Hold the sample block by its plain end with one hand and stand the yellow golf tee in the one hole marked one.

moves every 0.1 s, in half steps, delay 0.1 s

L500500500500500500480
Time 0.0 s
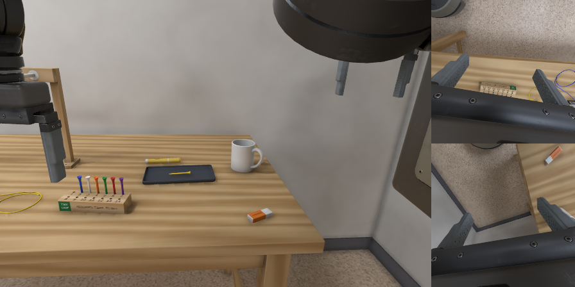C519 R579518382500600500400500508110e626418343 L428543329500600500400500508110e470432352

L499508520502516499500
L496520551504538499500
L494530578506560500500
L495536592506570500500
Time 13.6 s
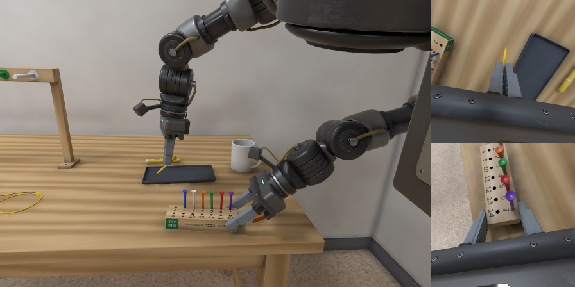C519 R506588369426567503503500600049e616516364 L468568400499600501467499594003e518465383

L534470401527486423500
L530478402531486425500e293462433
L526484408532486429500e274476402
L523506427527488442500e308514406
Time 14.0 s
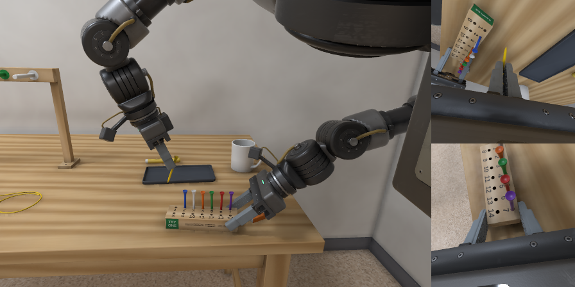C519 R506588369426567502503500600049e616516364 L474563381546585523456499590003e478456371

L515528451519494460500e363544425
L509548475510498481500e414550452
L505552491
L502534499
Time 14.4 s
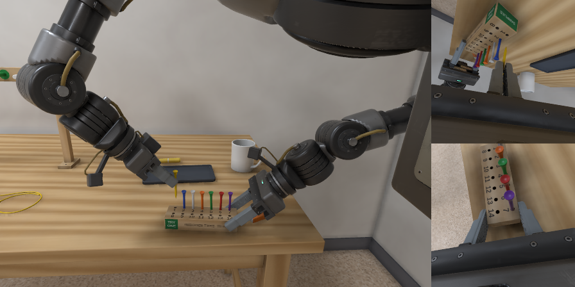C519 R506588369426567502503500600049e616516364 L476571374560573532454500589003e458465360

L500512500500500500500
hold
hold
hold
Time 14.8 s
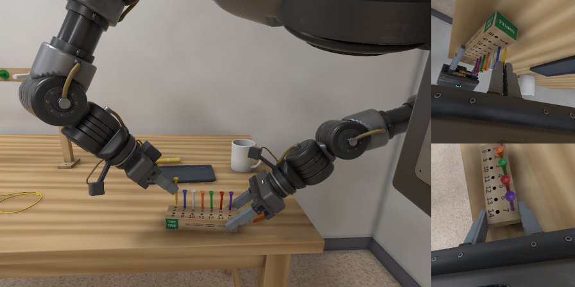C519 R506588369426567503503500600049e615516364 L476573374560573532454500589003e458466360

L499500498
L499502498500498500500
L499508498
L499516498
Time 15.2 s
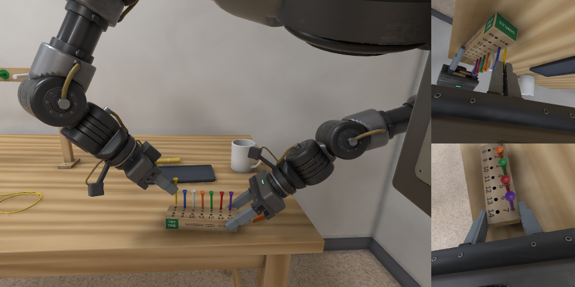C519 R506588369426567503503500600049e615516364 L476574374560573532453500588003e457467360

L499522498
L500524500
L500526500
L502524499
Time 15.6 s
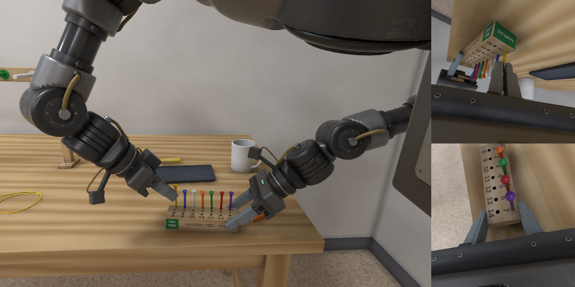C519 R506588369426567503503500600049e616516364 L475579374560573532453500588003e456471360

L502516499
hold
L500500500
hold
hold
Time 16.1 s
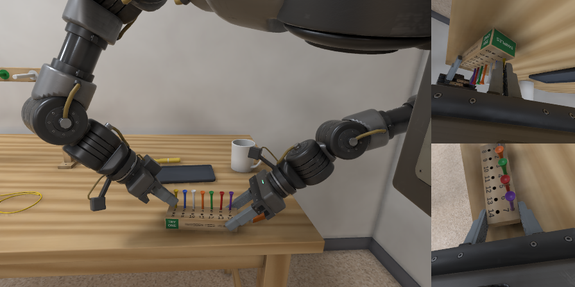C519 R506588369426567503503500600049e616516364 L476580374560573532453500588003e456473360

hold
L500500500500500500516
hold
hold
hold
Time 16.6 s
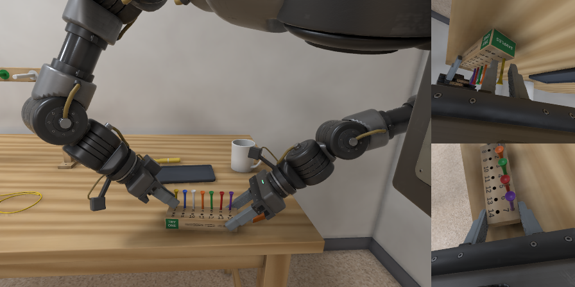C519 R506588369426567503503500600049e616516364 L475581374560573532453500588019e456473360

R500500500500500500526 L499498498
L488496492
L478492487
L475476486
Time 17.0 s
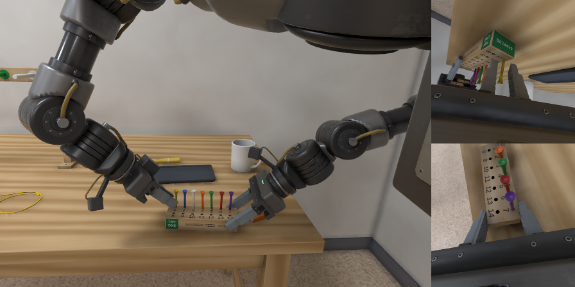C519 R506588369426567502503500600064e615516364 L473580372560573532453500588019e455473359

L483460490500502500540
L498448494497504503540
R504494499 L514450497495510510540
R514478499 L531464496489520521540
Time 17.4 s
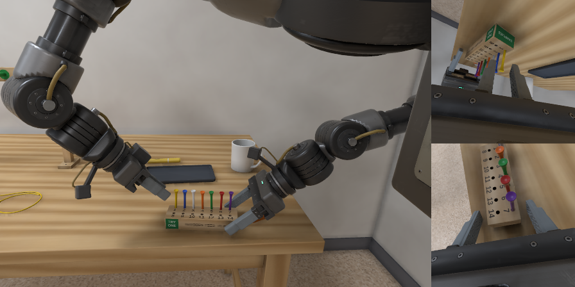C519 R506588369426567502503500600075e616516364 L472571371559575529456500590039e458464360

R528458500 L545486495486530531540
R541438501 L554498496486536540536
R549424500 L558500494487538544500
R553416498 L556500495490538545500
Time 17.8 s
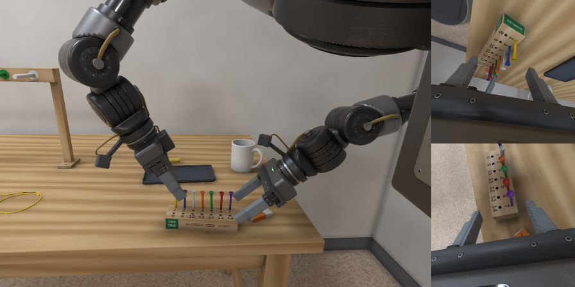C519 R513576369426567503504500600075e624508369 L482569370542590510478500597090e486455374

R552418497 L552500495493538543500
R546428497 L543498496496534538500e667498526
R536440499 L534498499497526531500e648510515
R521464498 L520500501499516520500e593516506
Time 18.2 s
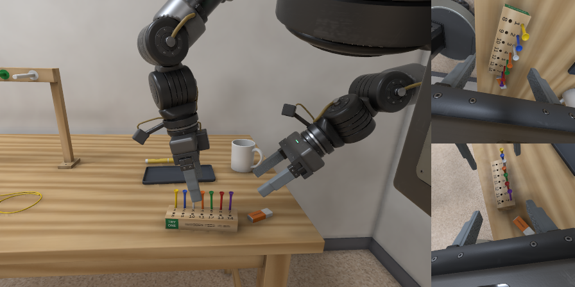C519 R523561368426567503503499600075e635498374 L491569369517599500501500600090e519455380

Le536508503
R497500499
hold
hold
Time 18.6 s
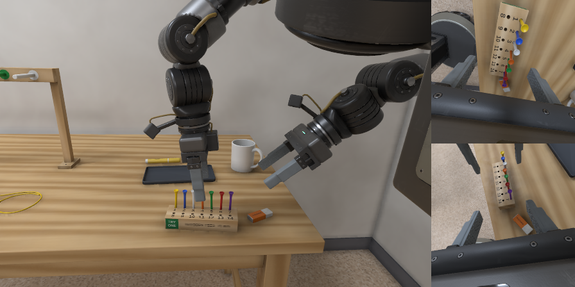C519 R524560368426567503503500600075e636496374 L491569369514599500504500600090e524456381

hold
hold
R503500501 L503500501
R502500499
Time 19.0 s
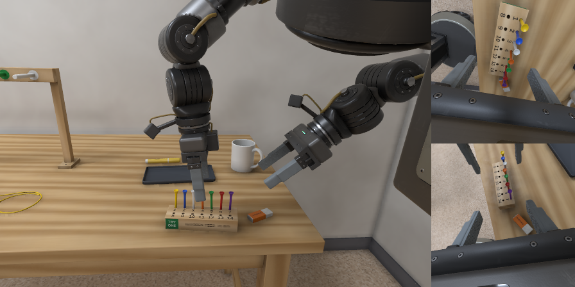C519 R524560368426567503503500600075e636496374 L492569370514599500504500600090e524456381

R502500499 L502500499
hold
hold
hold
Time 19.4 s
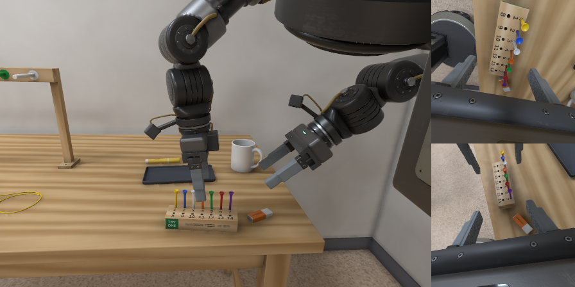C519 R524560368426567503503500600075e636496374 L492569369514599500504500600090e524456381

L500526500500500500486
L501552502e502562516
L500576500e506592521
L501580502500500500484e514600518
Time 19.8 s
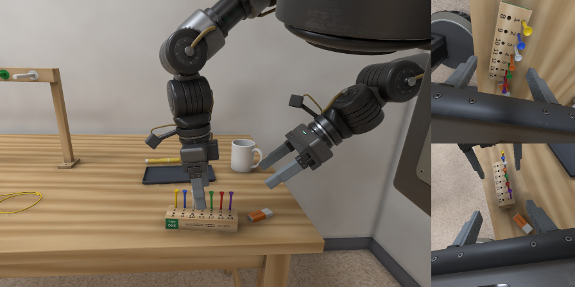C519 R524560368426567503503500600075e636496374 L492578370514599499504500600076e525466383

L502570499e504586511
L500550500e507562506
L501526497e505536502
Le504516500
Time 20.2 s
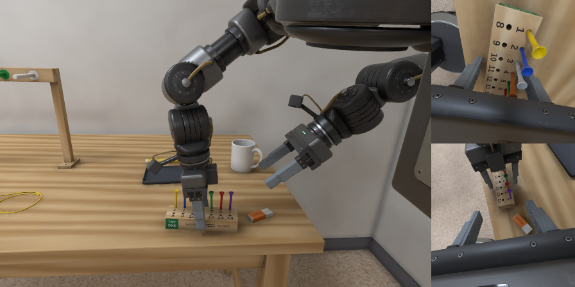C519 R524560368426567503503500600075e636496374 L492589370514599499504500600068e526480385

L500500500
L500500500500500500467
hold
hold
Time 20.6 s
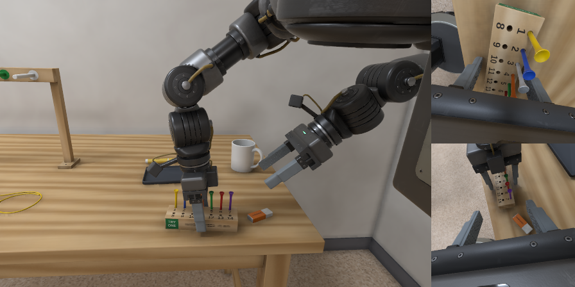C519 R524560368426567503503500600075e636496374 L492589370514599499504500600064e526480385

hold
hold
hold
hold
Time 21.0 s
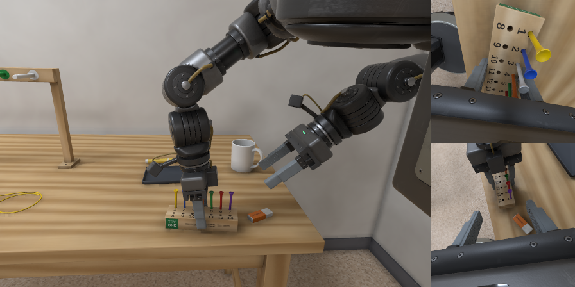C519 R524560368426567503503500600075e636496374 L492589370514599499504500600049e526480385

hold
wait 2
L497500499
hold
hold
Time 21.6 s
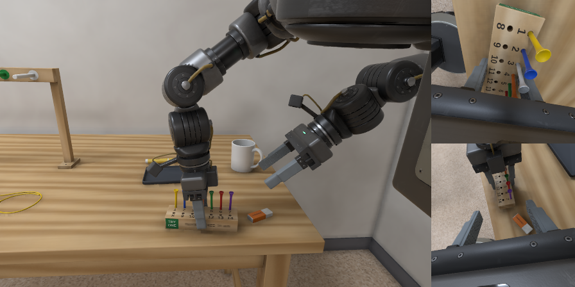C519 R524560368426567503503500600075e636496374 L492589370514599499504500600049e526480385

hold
L500490500
L496482500
L470482505
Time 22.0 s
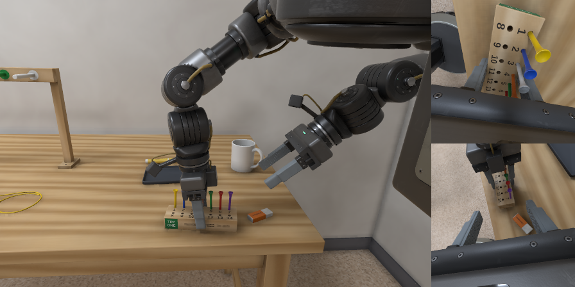C519 R524560368426567503503500600075e636496374 L492588370514599499504500600049e526479385

L441488513
L407492520
L385494524
L373496527
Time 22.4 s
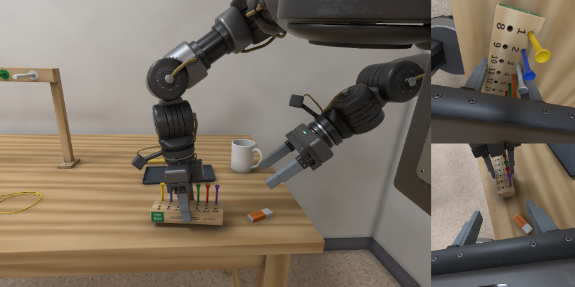C519 R524560368426567503503500600075e636496374 L478586372514599499504500600049e511479385

L373496527
L375496526
L377498525503500501500
L373502527
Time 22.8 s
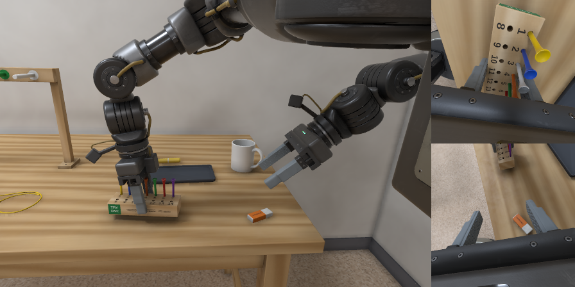C519 R524560368426567503503500600075e636496374 L453586378514599499504501600049e489481380

L377504525
L393504523
L419504517
L455510511
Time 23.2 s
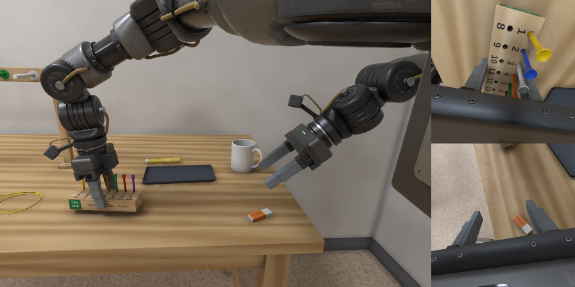C519 R524560368426567503503500600075e636496374 L429587383514599499504500600049e469486371

L487516505
L503512501
hold
hold
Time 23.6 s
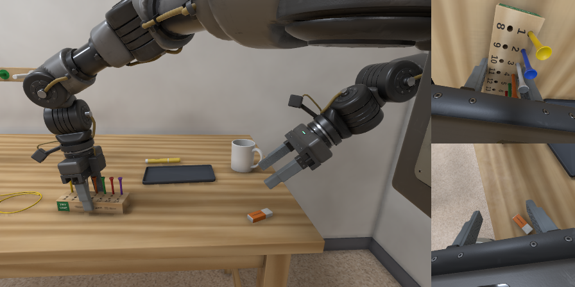C519 R524560368426567503503500600075e636496374 L425589384514599500504500600049e466488369

hold
L501500502500500500527
hold
hold
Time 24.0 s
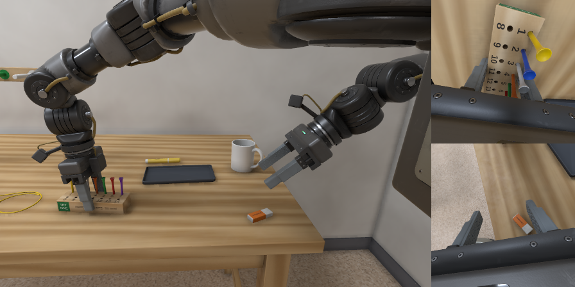C519 R524560368426567503503500600075e636496374 L425589384514599500504500600049e466488369

hold
hold
hold
L501494497
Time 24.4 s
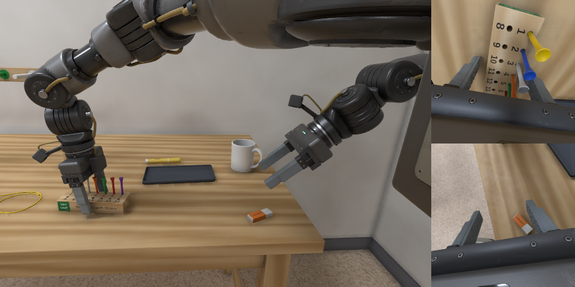C519 R524560368426567503503500600075e636496374 L425589384514599500504500600076e466488369

L500472500
L500444500
L502414499
L508394493
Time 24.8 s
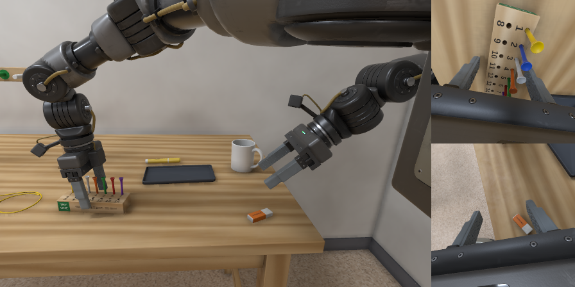C519 R524560368426567502503500600075e636496374 L425582384514599500504500600076e468480370

L525398475e537414511
L542412460e547410511
L548434453e549426511
L544454459e542450509
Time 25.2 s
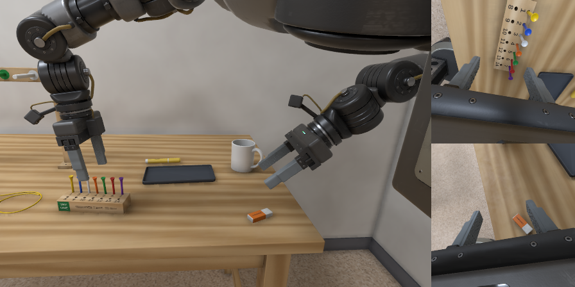C519 R524560368426567502503500600075e636496374 L431562379514599501504499600076e477463373

L526478474
hold
hold
hold
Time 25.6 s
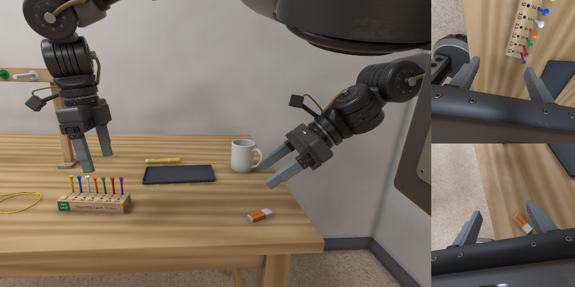C519 R524560368426567502503500600075e636496374 L435558374514599500504499600076e480460373

hold
hold
hold
hold
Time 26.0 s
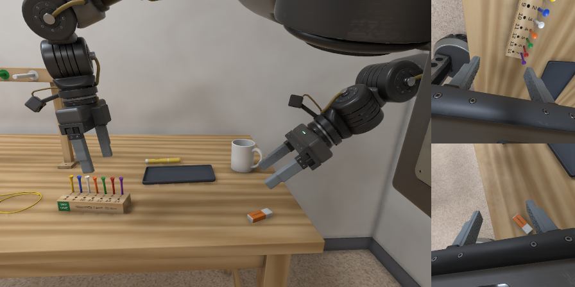C519 R524560368426567503503500600075e636496374 L435558374514599500504500600076e480460373

hold
hold
hold
hold
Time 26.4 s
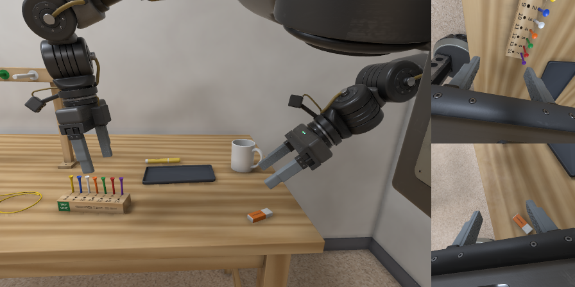C519 R524560368426567503503500600075e636496374 L435558374514599500504500600076e480460373

hold
hold
hold
hold
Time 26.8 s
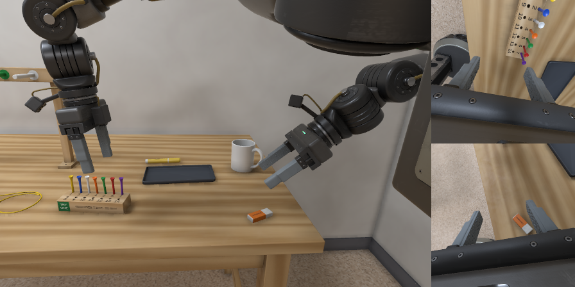C519 R524560368426567503503500600075e636496374 L435558374514599500504500600076e480460373

done
